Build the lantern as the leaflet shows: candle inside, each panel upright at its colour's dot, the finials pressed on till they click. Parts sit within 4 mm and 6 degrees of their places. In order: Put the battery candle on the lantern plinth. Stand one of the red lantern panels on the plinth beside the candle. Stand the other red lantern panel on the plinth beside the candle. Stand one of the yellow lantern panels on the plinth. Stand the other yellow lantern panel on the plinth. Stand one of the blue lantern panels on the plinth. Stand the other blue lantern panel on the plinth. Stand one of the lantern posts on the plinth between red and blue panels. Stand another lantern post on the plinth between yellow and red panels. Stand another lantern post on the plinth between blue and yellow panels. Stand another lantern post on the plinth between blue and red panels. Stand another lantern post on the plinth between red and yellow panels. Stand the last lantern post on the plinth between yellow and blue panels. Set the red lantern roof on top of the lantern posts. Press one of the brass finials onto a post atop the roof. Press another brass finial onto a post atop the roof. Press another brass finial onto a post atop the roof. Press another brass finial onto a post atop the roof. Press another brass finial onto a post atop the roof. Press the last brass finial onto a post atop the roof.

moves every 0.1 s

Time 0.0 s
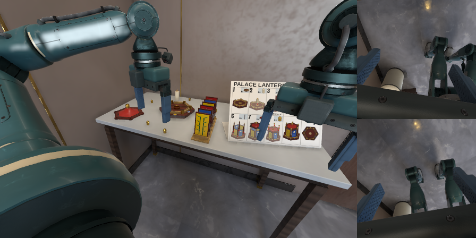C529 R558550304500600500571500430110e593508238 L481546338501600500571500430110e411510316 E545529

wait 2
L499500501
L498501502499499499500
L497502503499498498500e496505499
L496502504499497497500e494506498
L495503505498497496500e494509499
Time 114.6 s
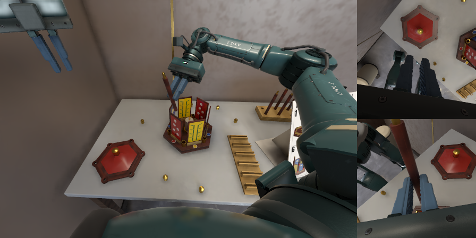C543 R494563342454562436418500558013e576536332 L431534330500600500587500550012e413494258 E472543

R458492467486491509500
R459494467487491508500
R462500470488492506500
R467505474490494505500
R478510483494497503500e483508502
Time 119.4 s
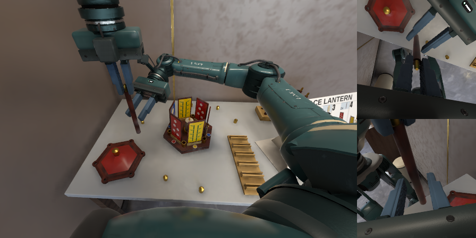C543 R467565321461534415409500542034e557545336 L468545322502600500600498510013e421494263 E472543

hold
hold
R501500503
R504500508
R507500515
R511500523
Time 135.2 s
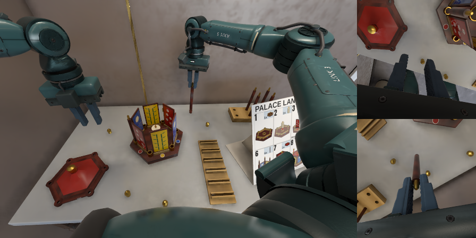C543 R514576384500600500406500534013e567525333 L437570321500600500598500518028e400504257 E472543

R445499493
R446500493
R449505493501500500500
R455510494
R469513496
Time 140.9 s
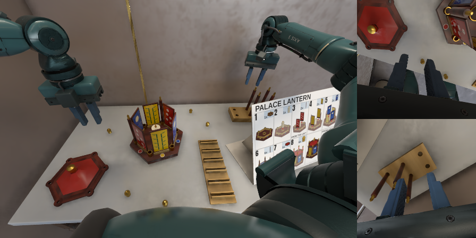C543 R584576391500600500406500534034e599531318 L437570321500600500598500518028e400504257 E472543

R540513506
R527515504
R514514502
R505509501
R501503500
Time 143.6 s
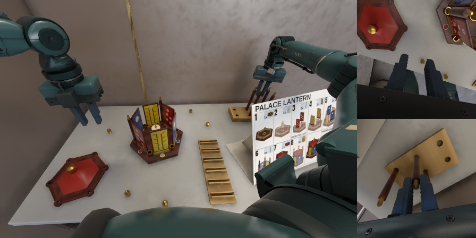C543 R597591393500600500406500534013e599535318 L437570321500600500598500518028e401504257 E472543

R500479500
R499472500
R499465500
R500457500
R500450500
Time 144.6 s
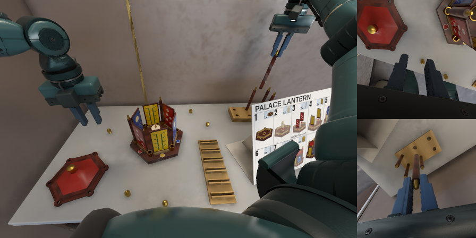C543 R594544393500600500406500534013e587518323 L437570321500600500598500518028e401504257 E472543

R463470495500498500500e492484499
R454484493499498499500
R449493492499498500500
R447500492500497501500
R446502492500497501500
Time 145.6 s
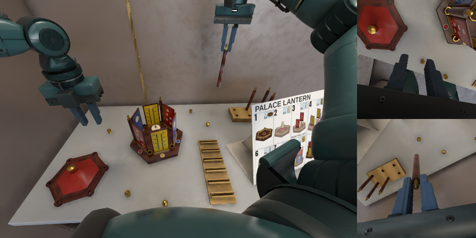C543 R539539384501600500403501524013e579512325 L437570321500600500598500518028e401504257 E472543

R446502492500497501500
R446502492500497501500
R446502492500497500500
R447502492500497500500
R447502491500496500500
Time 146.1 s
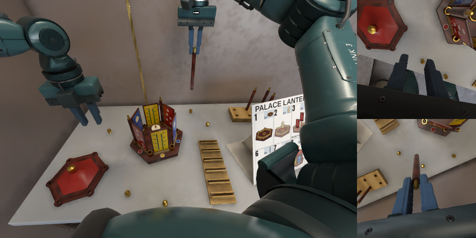C543 R510540379500600500402500518013e564509329 L437570321500600500598500518028e401504257 E472543

R447502491500496501500
R447501492500497501500
R447502492500498500500
R446502492501497500500
R446502492501497500500
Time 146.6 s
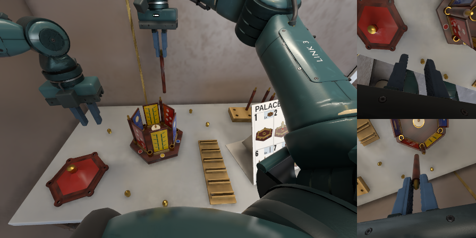C543 R481541374500600500401500512013e541508330 L437570321500600500598500518028e401504257 E472543

R447503492501497501500
R449510492500498501500
R452519492500498500500
R463531494
R475542497501499500500
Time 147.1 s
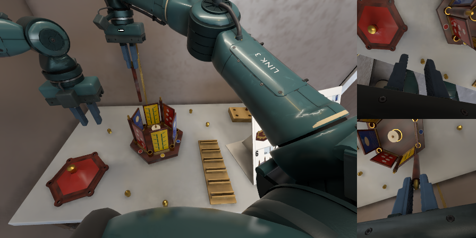C543 R457551370500600500400500509013e515514325 L437570321500600500598500518028e401504257 E472543

R489550499
R497553500
R500550500e513518511
R500545500
R500534500
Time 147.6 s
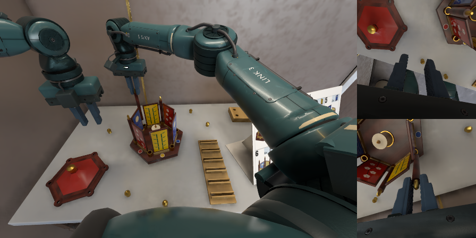C543 R455578370500600500400500509013e519524330 L437570321500600500598500518028e401504257 E472543

R500522500
R500510500
hold
R500500500
hold
R500500499
R502501497
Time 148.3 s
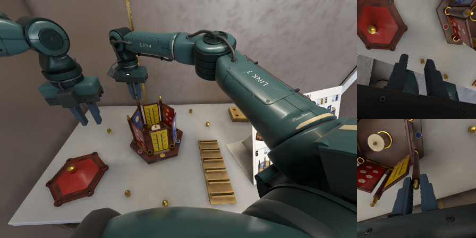C543 R455582369500600500400499509013e520527330 L437570321500600500598500518028e401504257 E472543

R504501496
R503502497499500499500
R501503499
R499505499
R500504500
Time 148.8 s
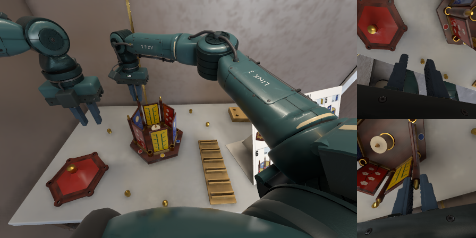C543 R456583368500600499400500508013e521527331 L437570321500600500598500518028e401504257 E472543

R500504500
R500504500
hold
hold
hold
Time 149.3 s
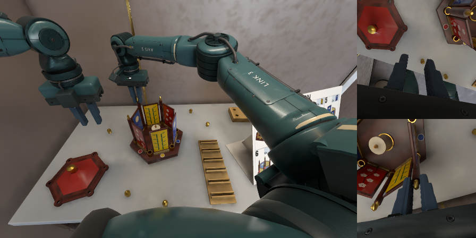C543 R456585368500600500400500508013e521528331 L437570321500600500598500518028e401504257 E472543

R500505500
R500509500
R500511500
R501509500
R500506500
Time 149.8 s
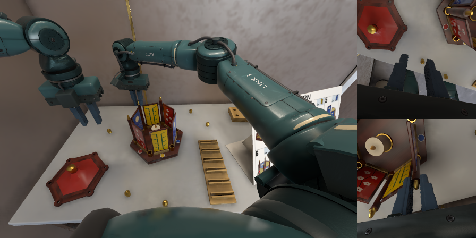C543 R456589368500600500400500508013e522530332 L437570321500600500598500518028e401504257 E472543

R500503500500500500515
hold
R500501500
hold
hold
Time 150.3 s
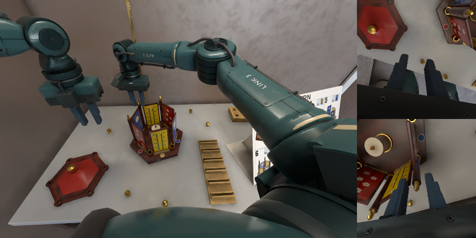C543 R456590368500600500400500509028e521530332 L437570321500600500598500518028e400504257 E472543

R500496500
R500491500
R500483500
R502478500500500500506
R512476502
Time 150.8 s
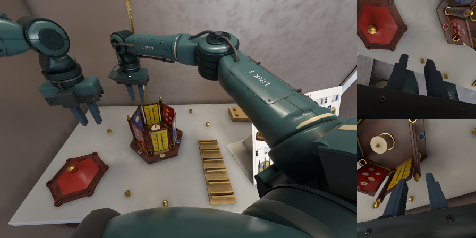C543 R457582368500600500400500508034e522527331 L437570321500600500598500518028e401504257 E472543

R525476504
R540482506
R549489507
R554495508
R554498508
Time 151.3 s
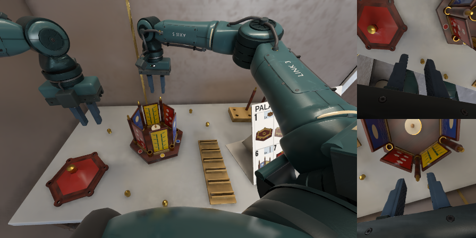C543 R481575372500600500400500509034e543522335 L437570321500600500598500518028e400504257 E472543

R554500508
R554501508e545499496
R554501508e545499492
R554500508
R554500508
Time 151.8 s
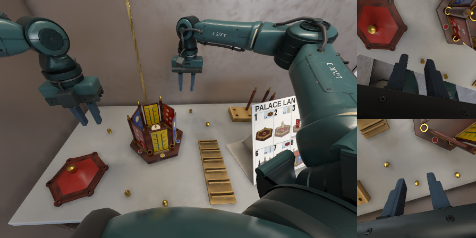C543 R510575377500600500400500508034e568522332 L437570321500600500598500518028e400504257 E472543

R554500508
R555500507
R555501507
R554501508
R553500508
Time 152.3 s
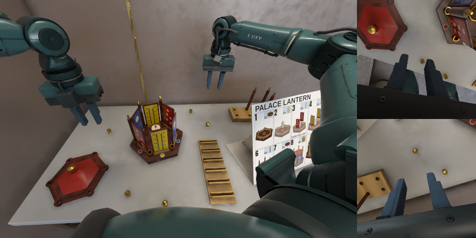C543 R539575381500600500400500508034e587526325 L437570321500600500598500518028e400504257 E472543

R554500508500500500500
R554500508
R554500508e518503487
R554500508
R554500508
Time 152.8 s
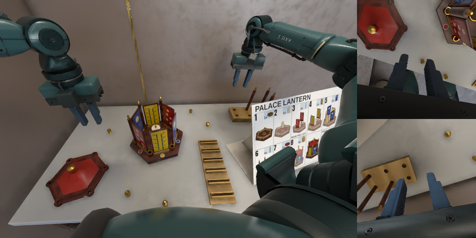C543 R569575386500600500400500508034e598529318 L437570321500600500598500518028e401504257 E472543

R554501508
R554501508
R554501508
R553502508500500500500
R552504508
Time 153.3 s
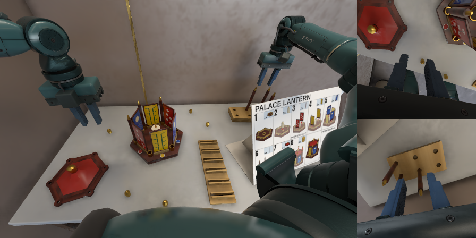C543 R598576390499600500400499508034e601531316 L437570321500600500598500518028e400504257 E472543

R549508508
R543513507
R529515505
R515514503
R505508502
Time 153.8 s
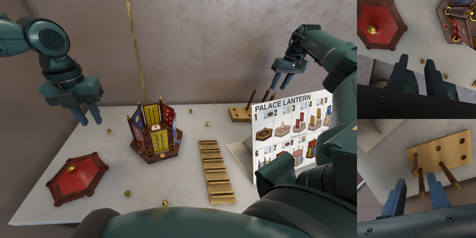C543 R615583393500600500400500508034e597533320 L437570321500600500598500518028e400504257 E472543

R501503501
hold
hold
R500506500
R501513500501500500500
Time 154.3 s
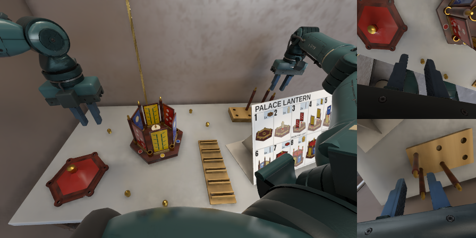C543 R615585393500600500400500508034e597533320 L437570321500600500598500518028e401504257 E472543

R501519500
R500521501
R500517500
R500511500
R500505500
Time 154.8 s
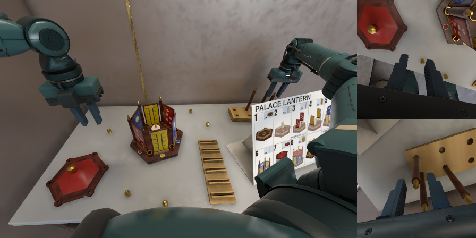C543 R615593393500600501400500508034e598537319 L437570321500600500598500518028e400504257 E472543

hold
R500500500
R500500500500500500466
hold
hold
hold
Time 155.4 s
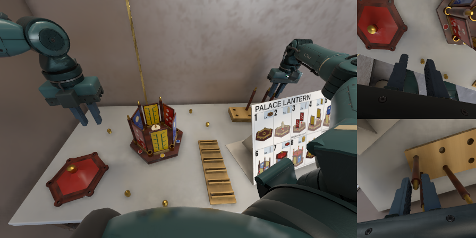C543 R615594393500600501400500508014e598537319 L437570321500600500598500518028e400504257 E472543

hold
hold
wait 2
R500496500
R500491500
R500485500
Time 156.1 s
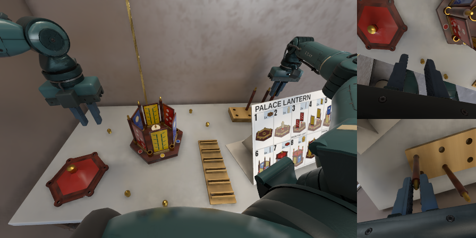C543 R615591393500600501400500508013e598536319 L437570321500600500598500518028e400504257 E472543

R499481499
R491477497
R480477495e510491489
R466481492e513493486
R455487489e512498489
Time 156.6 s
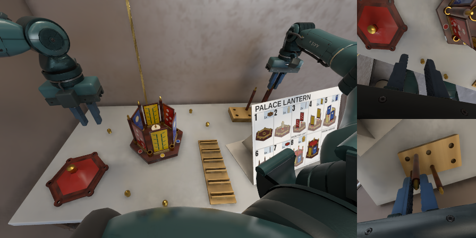C543 R604580390500600501400500508013e602532315 L437570321500600500598500518028e400504257 E472543

R450491488e509499490
R449494487
R448497487
R448498487
R448498487
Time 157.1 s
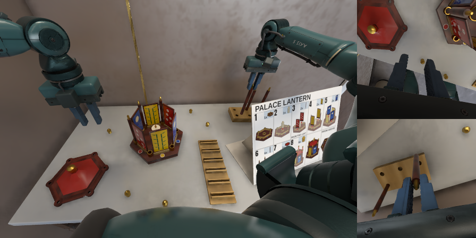C543 R576577383500600501400500508013e604532313 L437570321500600500598500518028e400504257 E472543

R448498487
R448498487
R448498488
R448499488e484491513
R448499487e482488513
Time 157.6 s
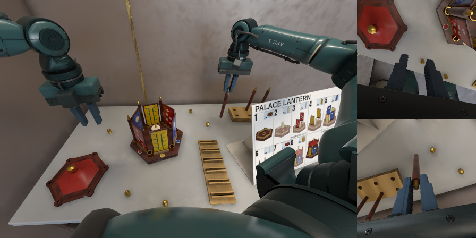C543 R548577376500600501400500508013e598529318 L437570321500600500598500518028e400504257 E472543

R448499487
R449500487
R449502486
R449503486
R449504486
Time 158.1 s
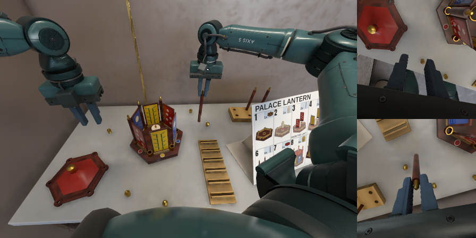C543 R520577368500600500400500508013e585525326 L437570321500600500598500518028e401504257 E472543

R450506486
R453508487
R459509488e471496510
R469508490e477496507
R480506493
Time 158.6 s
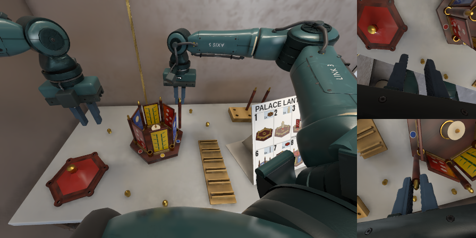C543 R499582361500600500400500508013e570523332 L437570321500600500598500518028e401504257 E472543

R491503497
hold
R500500500
R500500500
hold
R498502499
R496504499
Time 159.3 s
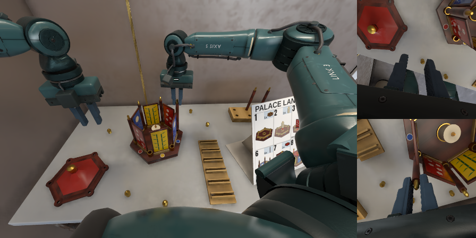C543 R497582361499600500400499508013e568523333 L437570321500600500598500518028e400504257 E472543

R496504499
R499504500
R500504500
R500504500
hold
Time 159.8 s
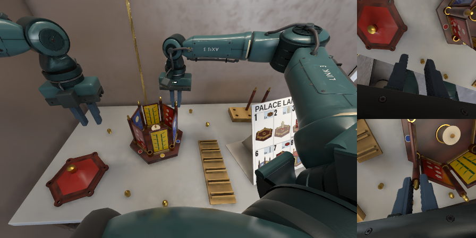C543 R496585361499600500400499508013e567524333 L437570321500600500598500518028e400504257 E472543

R500501500
hold
hold
R500505500
R500509500
R501510500
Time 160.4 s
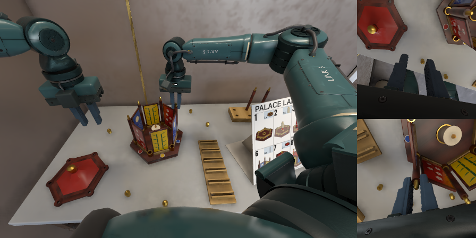C543 R496587361500600500400500508013e567525333 L437570321500600500598500518028e400504257 E472543

R501508500
R500506500
R500504500500500500515
hold
R500501500
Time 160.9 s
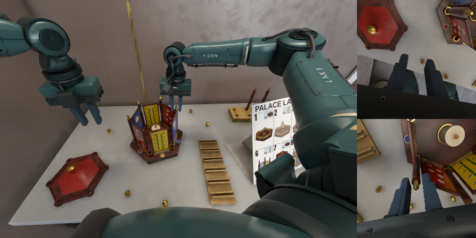C543 R497590361499600500400499508024e567526334 L437570321500600500598500518028e401504257 E472543

hold
R500499500 L500499500
R500496500 L500494500
R500491500 L500486499
R500484500 L499474496
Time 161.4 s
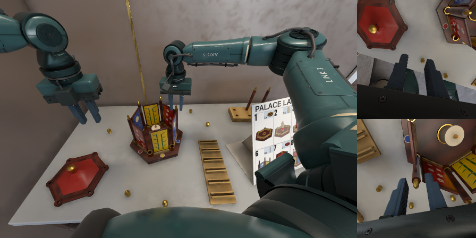C543 R497588361499600500400499508028e567526333 L437567321500600500598500518028e401503256 E472543

R501477501 L497464492
R506469505 L495457484e499480482
R513464510 L493454477e497478476
R522465517 L492456470
R530470524 L489460466
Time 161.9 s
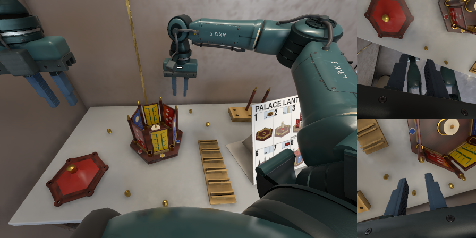C543 R502572365499600500400499508028e570521332 L434545311500600500598500518028e398494245 E472543

R531481525499500499500 L488464462
R528492521 L487468459
R518504514 L486471456e488492461
R509511507 L486473455
R503509503 L486478457
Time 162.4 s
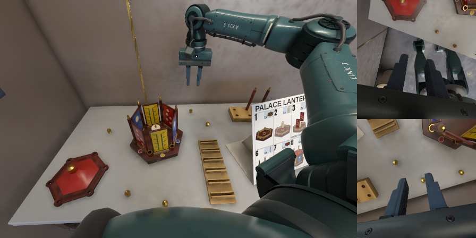C543 R514569375500600499400500508028e574521330 L427527289500600501598500518028e391489225 E472543

R501504501 L487486461
L491497472
L495506484
R500500500 L498507494
hold
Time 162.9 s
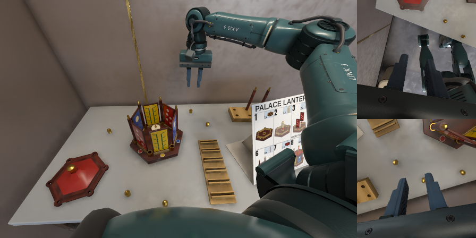C543 R514570375500600500400500508028e574522330 L423526276500600500598500518028e386492214 E472543

hold
hold
B499499499
B498494498
B496487495
L502499500500500501500 B493479492
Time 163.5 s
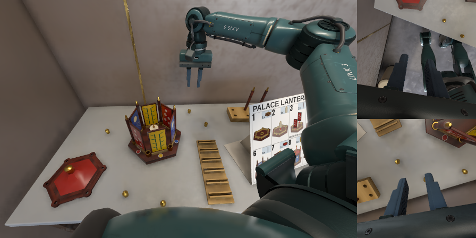C542 R514569375500600500400500508028e575522330 L423526276500600500598500518028e387492214 E472543

B490474490
B489470489
L500500500 B488468488
B488466487
B489467487
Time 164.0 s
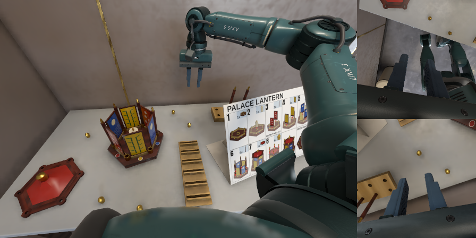C543 R514570375500600500400500508028e575522330 L423526276500600500598500518028e387492214 E472543

B490470488
B490474490
B492479492
B495485494
B498492497
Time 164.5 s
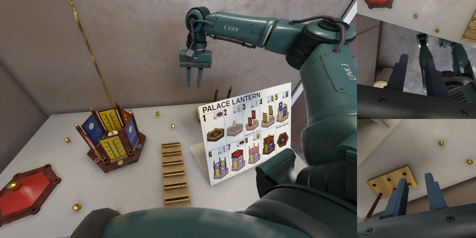C543 R514570375500600500400500508028e574522330 L423526276499600500598501518028e386492214 E472543

hold
hold
hold
hold
hold
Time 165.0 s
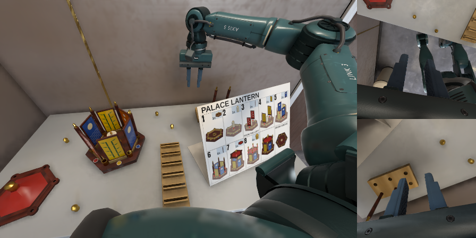C543 R514570375500600500400500508028e574522330 L423526276500600500598500518028e387492214 E472543

R501496501500500500506
R504491503
R512490511
R520493519500499500500
R528500526500498500500
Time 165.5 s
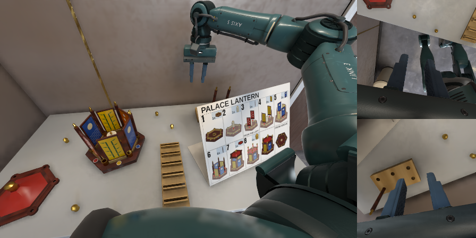C543 R519566379500600500400500508034e575521330 L423526276500600500598500518028e387492214 E472543

R533507530500497500500
R535511531500497500500
R534513531500497500500
R534516531500497500500
R532519530501497500500
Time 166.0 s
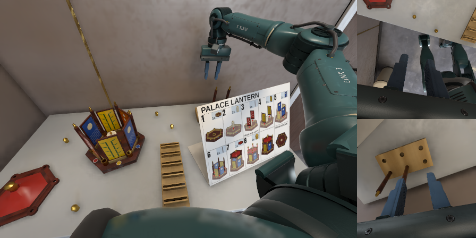C543 R537572396499600499400500502034e574525331 L423526276500600500598500518028e387492214 E472543

R528521526
R523522521501499499500
R514520513
R506515507
R501508503
